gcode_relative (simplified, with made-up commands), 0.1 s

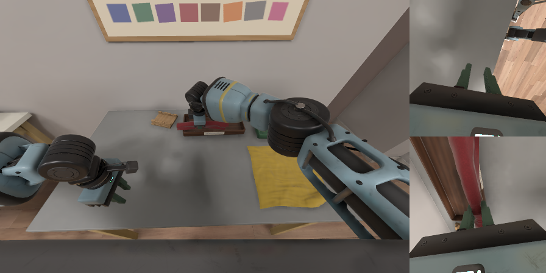R 665 23 86, 29 1 -96, -96 -6 -29, 16. L 330 253 111, 0 -5 -100, -100 0 0, 30. Base. Head 0 49. Camera 183 0 548, 66 0 -75, 0 -100 0

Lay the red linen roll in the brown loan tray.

T1 G91 G1 X0.0 Y0.0 Z0.0 A0.0 B0.0 C0.0 S7.8
M100 (base) 1.0 -1.0 0.0
